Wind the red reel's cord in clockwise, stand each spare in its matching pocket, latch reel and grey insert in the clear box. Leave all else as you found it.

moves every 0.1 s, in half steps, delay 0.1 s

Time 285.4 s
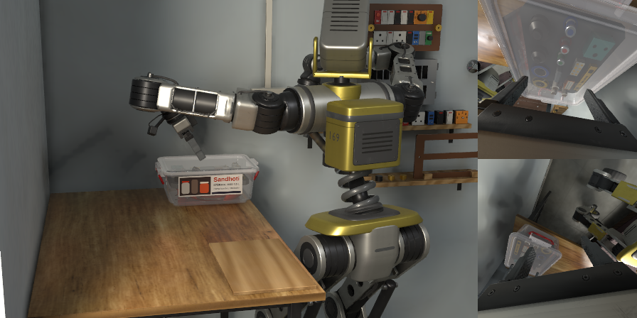C513 R544599766468594486575516437099e632542794 L473613754550586511480499598110e448557678

R451530498484544507500 L418500484
R456526496485536507500e468488497 L430502486
R456528491485534505511e452420467 L434500486
R458528495485534507500e433370430 L440502488
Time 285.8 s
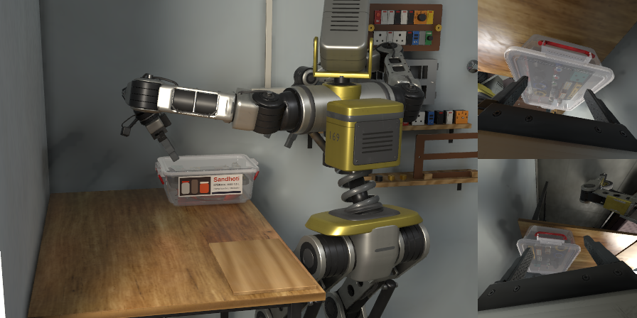C513 R533606764459590486551510415110e624542794 L455613751550586511480499598110e447558676

R461528502486534508500e425378418 L442506489499500498500
R461528507486534508500e423420427 L445506490
R462536504487530515500e427462450 L455516492502500490500
R469550499487520525500 L473538495505500478500
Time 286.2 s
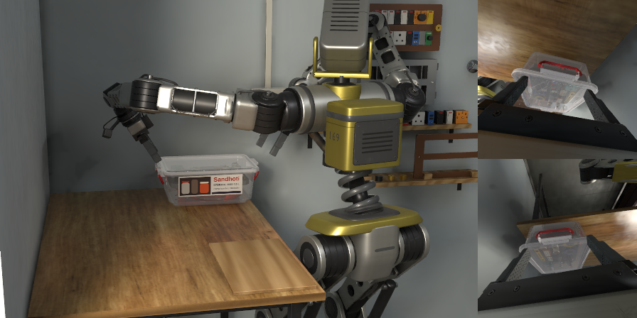C513 R525613765451586488528502404110e608520780 L443614748552585511480500598110e447558678

R479558497488512532500 L490554498506498471500
R486556498491504533500e464544523 L503556501506500471500
R493540499496500524500e486546533 L504540500505500478500
R496520502499500512500 L503518503
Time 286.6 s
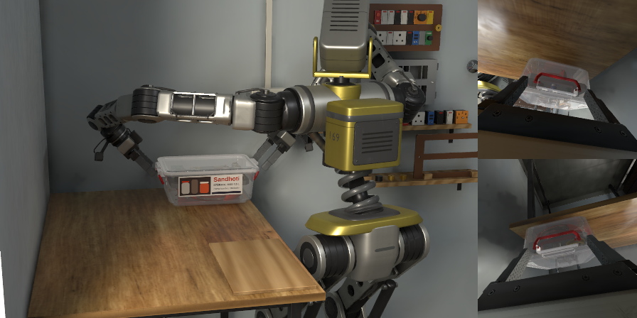C513 R521624764433573486521500402110e597523779 L441625748568572514480500598110e447565685

L503502501501500497500
R499498498
hold
hold
R493504499 L501498502
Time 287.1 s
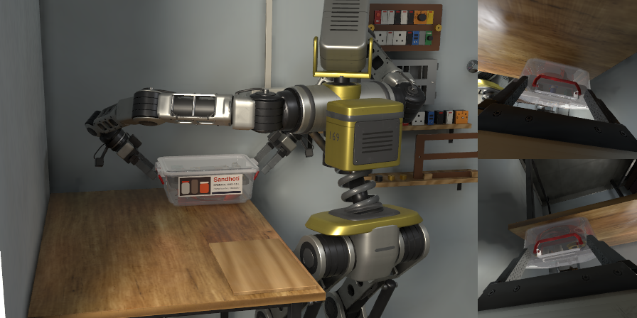C513 R520626764431571486521500402110e597526781 L442626748570570515480499598110e447567686

R488510499 L502496504498500501500
R486514498e487518506 L507502506
R488514499 L512510503
R493508499 L514514502
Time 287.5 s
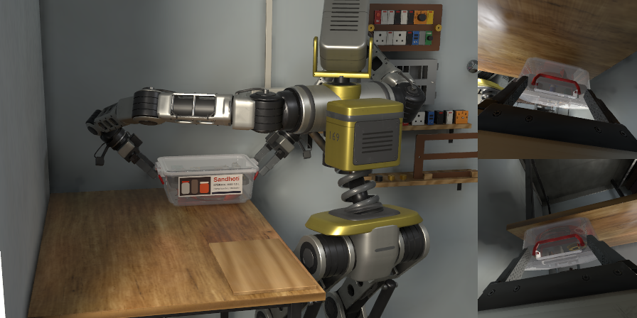C513 R518627764431571486521500402110e595528782 L442626749570570514480500598110e447567687

R497502499500500500491 L512514501500500500491
L507508501
hold
hold
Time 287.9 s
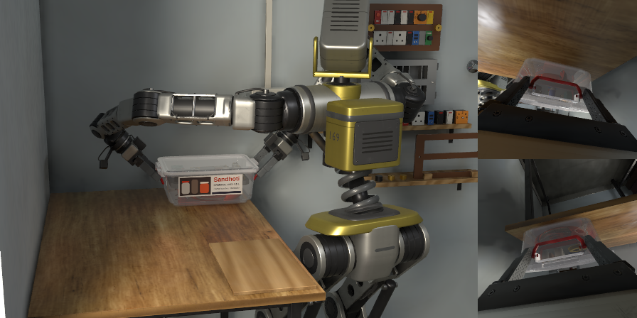C513 R517628764431571486521500402103e594529782 L445628749570570514480500598103e447567686

R500500500501500497500 L503502501498500505500
R501500502503500479500 L500504500495500522500
R503500501508500459500 L499502498490500542500
R504500500512500444500 L497502499488500556500
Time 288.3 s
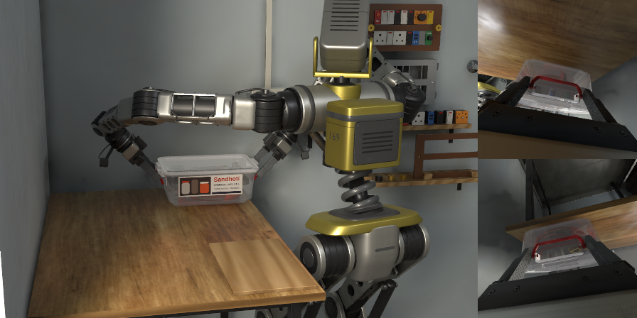C513 R518628764435575486521500402103e593527780 L444628749565575513480500598103e447566684

R504500500514500439500 L497502499486500561500
R504500500514500434500 L497500499486500566500
R503498501515500436500e442520465 L496500500486500566500
R503498501513500441500e446538483 L497500499487502559500e502486505
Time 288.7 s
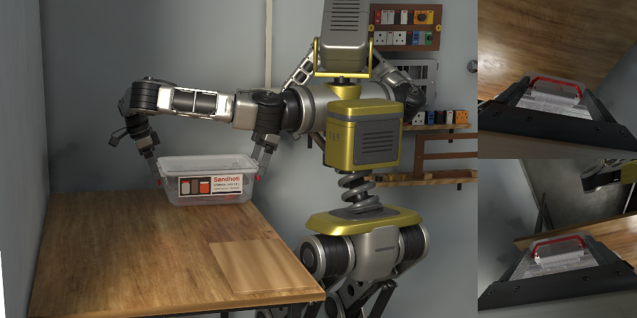C513 R519628764475597494520499402103e581522767 L443628749526596505479500598103e447559678

R501498502511500451507e450544487 L497500499489502549507e500500511
R500498500506500471500 L498500501494500529500
R500500500 L500502500
R497500499500500500500 L500502500
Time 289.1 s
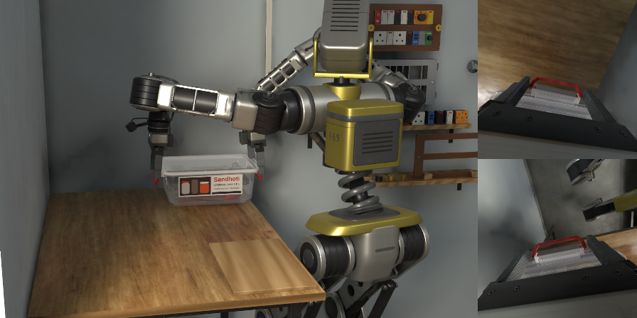C513 R520628764510599502520500402110e572529764 L443627749491600498479500598103e448557679

L500502500500500500500
hold
R498502501500500504500 L500502500500500496500
R498512501496500524500 L500510500504500476500
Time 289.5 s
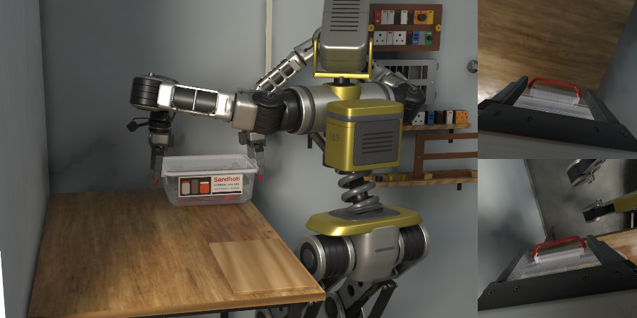C513 R520628764511599502520500402110e572529764 L443627749490599498479500598110e448557679

R498520501490500546500e546472528 L500518500510500454500
R500522500489500558500e553472531 L500522500514500443500
R500518500488500560500e550484532 L500520500513500441500
R500518500485500559500e542498534 L500518500513500441500
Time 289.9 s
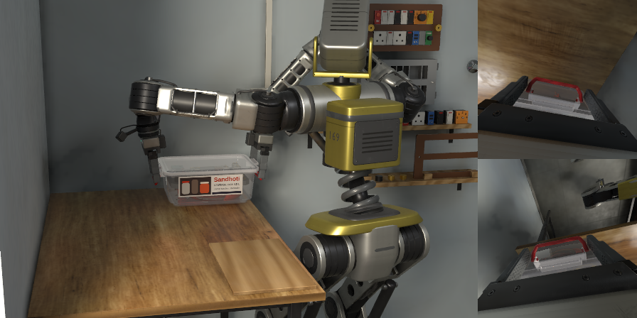C513 R520631764483598497521500402110e579525768 L443631749518598503480500598110e447560678

R500514500488500556500 L501516502513500446500
R500508500494502536500 L500508500508500465500
L500502500
R498498501499500503500
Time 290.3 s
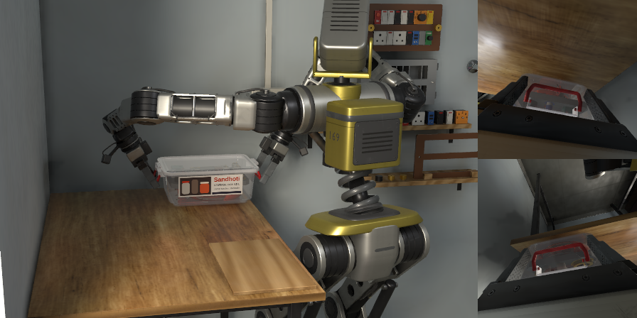C513 R520634764449585490520500402110e586526774 L443634749551585511480500598110e447566682

hold
hold
hold
hold
hold
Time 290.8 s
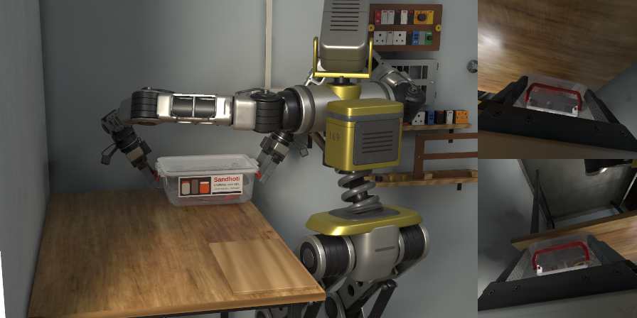C513 R520634764448585489520500402110e586526775 L443634749552585511480500598110e447566682

R502502499500498500497 L499500498500500500497
hold
R502502499501500497500 L499500498500500500497
R502500499501500497497
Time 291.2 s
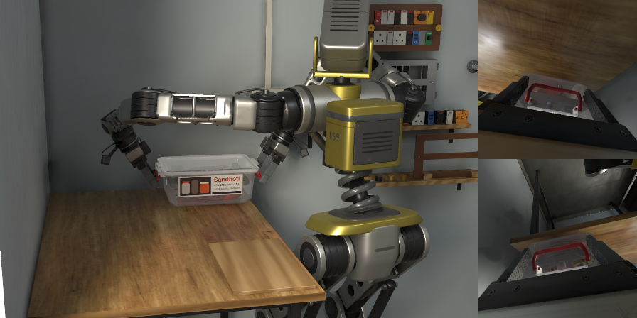C513 R520634764448585489521500402107e587526775 L443634748552585511480500598104e447566682

R500500500500500500500 L497500499500500500497
R500500500500500500497 L500500500
R500500500500500500500 L501500502500500500497
R500500500500500500497
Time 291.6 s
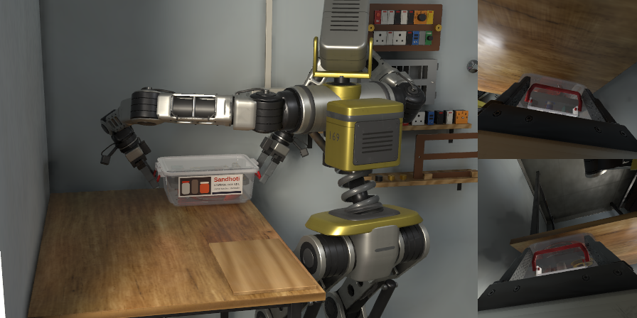C513 R520634764449585489521500402101e586526775 L442634748552585511480500598101e447566682

L500500500500500500497
R500500500500500500497
hold
R503500501 L498500501500500500496
R507496501500500500496 L493496499500500500508
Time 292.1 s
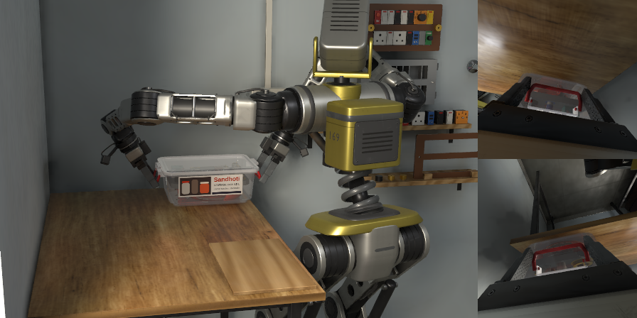C513 R520634764449585489521500402098e586526775 L443634748552585511480500598098e447566682

R512492503500500500508 L488492497
R514488502 L486488498
R512484503 L488484497
R508482503 L490482498
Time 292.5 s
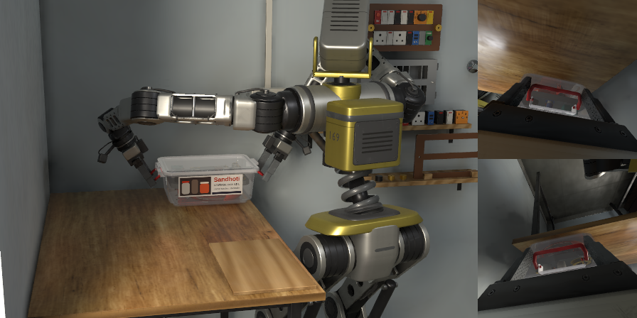C513 R522632765449585489521500402098e588525775 L440632748552585510480500598098e447566682

R505482502 L496480500
R500480500 L500480500
R498482501500500500510 L503482501502500499510
R497488499 L503488501
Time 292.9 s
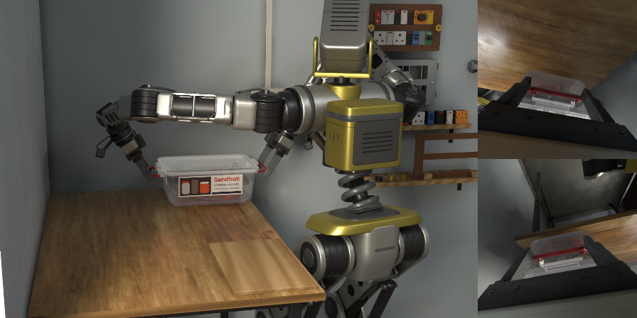C513 R523628765449585489521500402099e592522775 L439628748552585511480500598098e447565681

hold
hold
hold
hold
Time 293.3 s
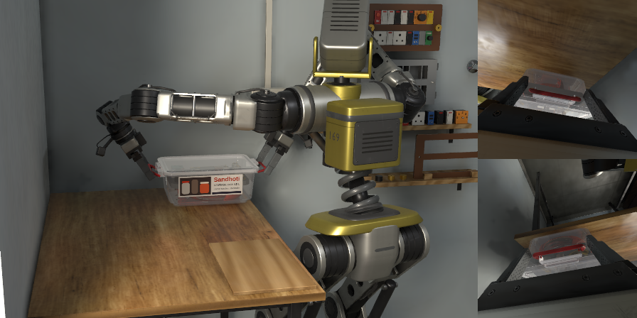C513 R523627765449585489521500402108e593522775 L440627748552585511480500598108e447565681

hold
hold
hold
hold
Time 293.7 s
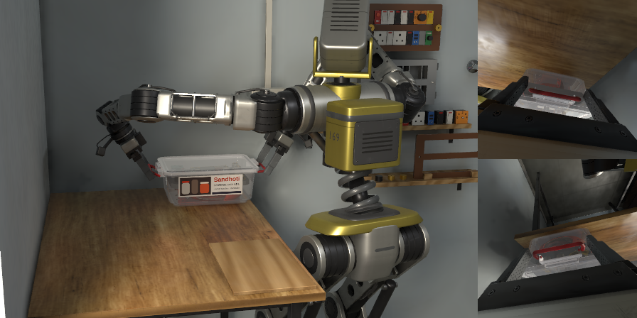C513 R523627765449585489521500402108e593522775 L440627748552585511480500598108e447565681

hold
hold
hold
hold
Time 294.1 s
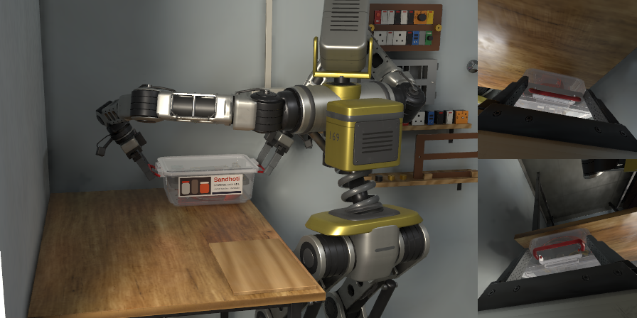C513 R523627765449585489521500402108e593522775 L440627748552585511480500598108e447565681

R503520501498500514500 L505522502500500487500
R504540500495500527500e514554551 L511542504504500474500
R505550502493500532500e530580572 L511554504506500469500
R506544504495502528467e538586569 L509546505507500473467
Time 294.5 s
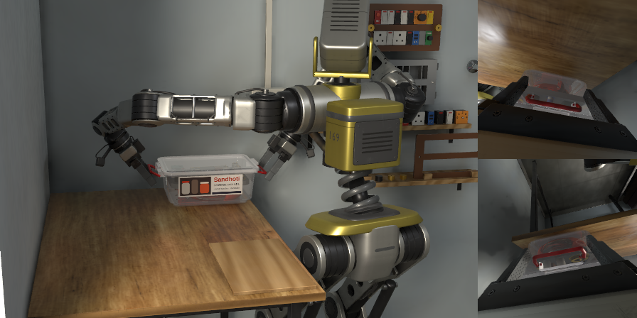C513 R524633765439578487521500402108e594527780 L441633748562578512480500598108e447568684

R505528502497502517500e527556540 L505528502504500485500
L503508501502500495500
R500500500
R499496498 L500498500
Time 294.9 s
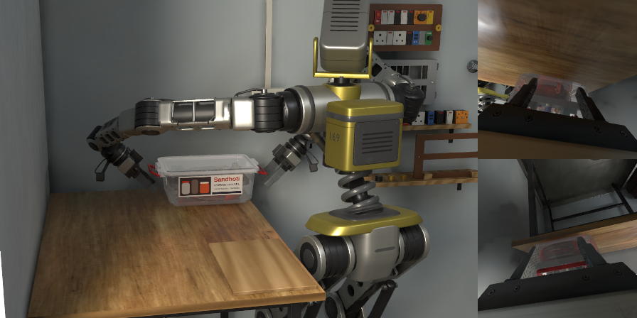C513 R524638765431571486520500402075e599539789 L442638749569570514480500598075e448574689

R502486499501500493500 L500486500497500508500
R502472499503500483500 L497472499495500518500
R503468501506498471500 L495468498494500529500
R504472500510498458500 L495472498492500541500
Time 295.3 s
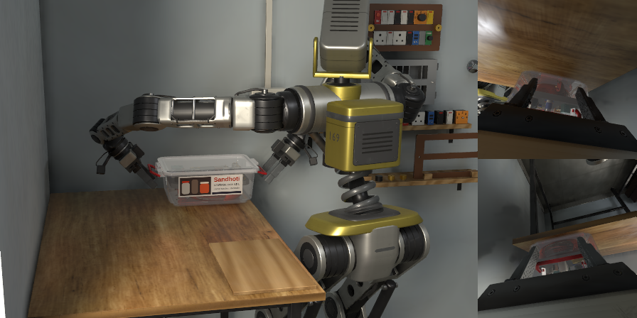C513 R525634765437576487520500402075e597533786 L442634748563576513480500598075e447571687

R503476501511500447500 L496476500489500553500
R497476499513500441500e441456419 L497476499488500560500
R493480499513500441500e450486448 L500480500487500559500
R492484501513500446500e454510472 L506482504488500551500
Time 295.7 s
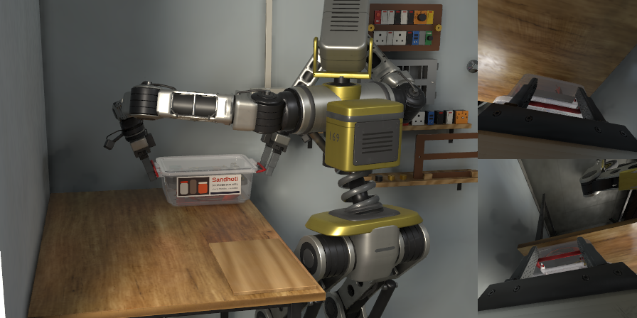C513 R526629765472596494520500402075e586519768 L441629748528596506479500598075e447563679

R487486500510500458500e458524484 L513484505491502544500
R479492498507500468500e461530491 L519488507493502534500
R474498496504500485500e471528500 L523492507497502517500
R469504494502500499500e483522506 L528498509
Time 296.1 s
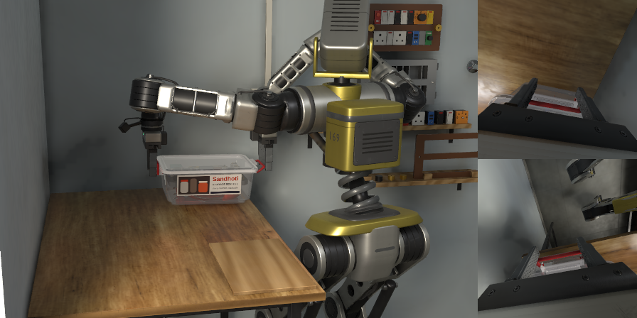C513 R526625765504600501520500402075e578522764 L440626748496600499480500598075e447558678

R464510492e485520507 L533504509
R478512495 L525502506
R479512497 L527502507
R473510495 L532502507
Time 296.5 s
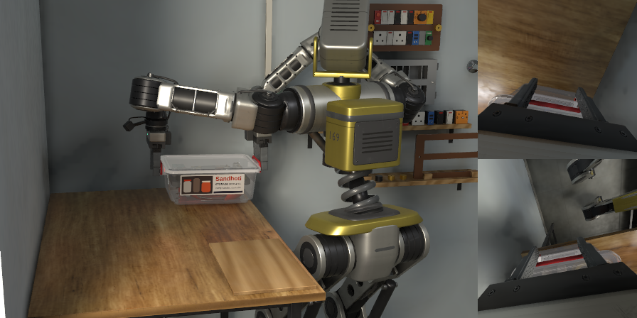C513 R523625765505600501520500402075e576525765 L442626748495600499480500598075e447557679

R473510495499500503500 L532502507501500497500
R473510495499500503500 L532504507499500498500
R473510495499500503500 L531504510500500500500
R473510495500500504500 L531504510500500500500
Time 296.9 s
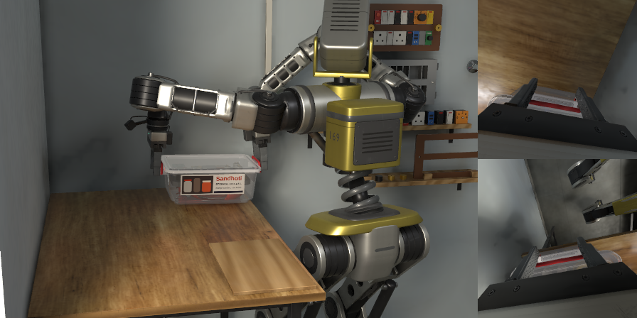C513 R523625765510600502521500402075e575526764 L443626748492600498479500598075e448557679

R475510494498500505500 L531504510499502498500
R475512494498500505500 L531502510501502497500
hold
hold
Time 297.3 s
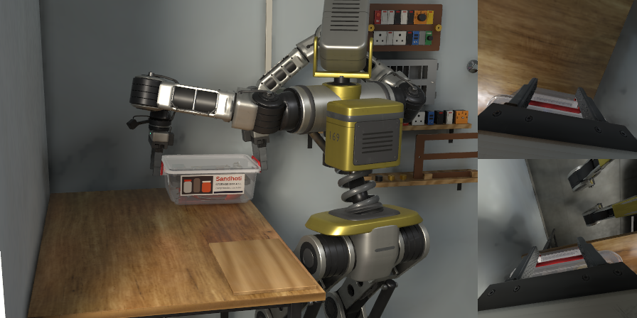C513 R523625765513599503521500402075e573527763 L442626748488599497479500598075e448557679

hold
R485510496 L521502508
R495510498 L511502506502502490500
R504508500498500510500 L501500502
R514504502 L491494500
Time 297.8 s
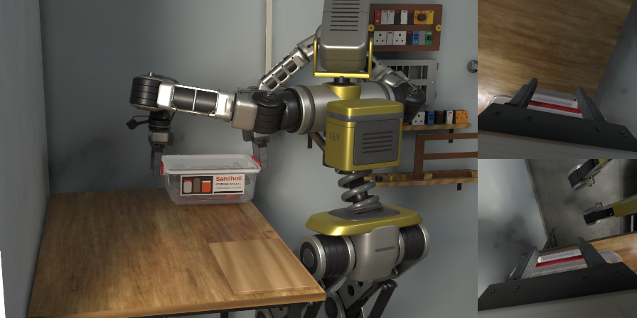C513 R523625765511599503521500402075e574526764 L442626748490599498479500598075e448557679

R518482505 L486476498
R515456504499500503511 L486456498499500498511e503482497
R515432504498500505500 L485434496499500494500
R517416503496500511516 L485418496501500488518
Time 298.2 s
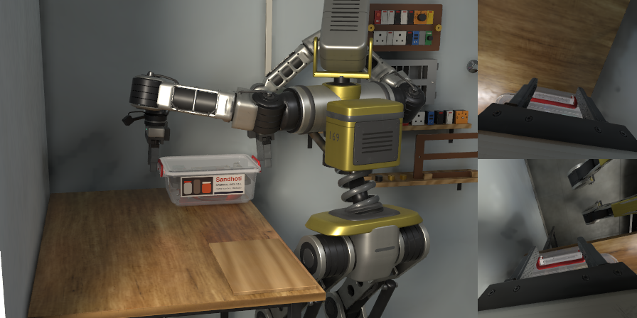C513 R526621766508600502521500402086e579522765 L440621748492600498480500598084e448556678

R517410503497500517500 L482412495503500483500
R519414502498500519508 L482414495504500480508
R514428502497500517500 L486428498503500483500
R510448502496500511500 L490448498503500488500
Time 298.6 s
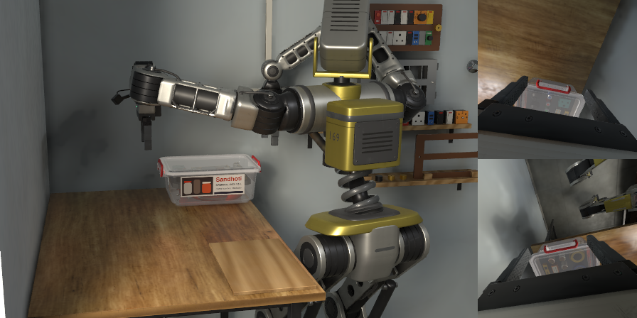C513 R530603766497600500520501402110e594512766 L436603747503600500480500598110e448552676

R505472502498500505500 L496472500501500493500
hold
hold
hold
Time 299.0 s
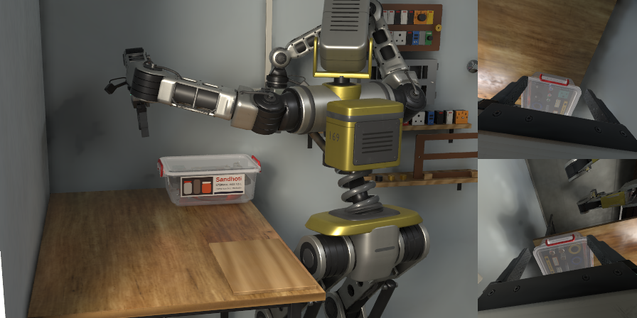C513 R531596766491600499520500402110e601510767 L435596747509600502480500598110e449551677

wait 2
L498502501
hold
L500502500
hold
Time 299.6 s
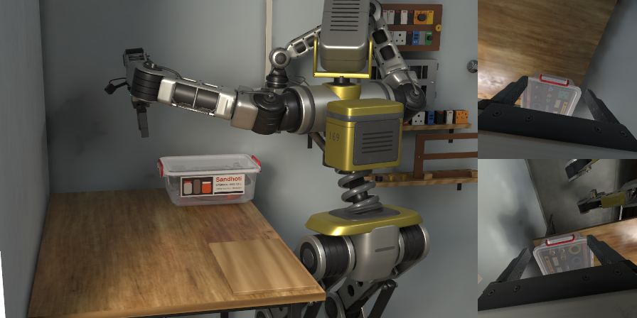C513 R531596767491600499520500402110e601510767 L435596747509600501480500598110e449551677

hold
hold
hold
hold
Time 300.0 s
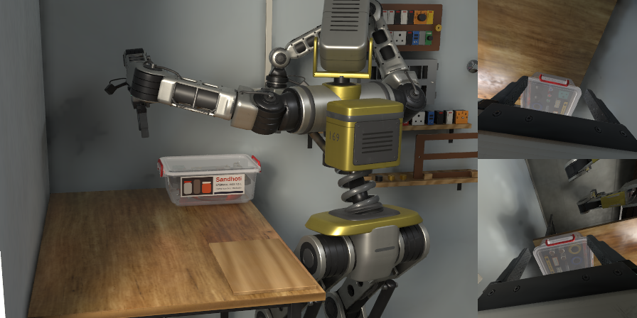C513 R531596767491600499520500402110e601510767 L435596747509600501480500598110e449551677

hold
hold
hold
hold
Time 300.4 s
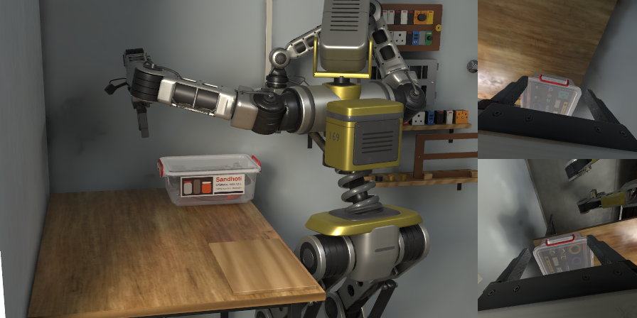C513 R531596767491600499520500402110e601510767 L435596747509600501480500598110e449551677

done
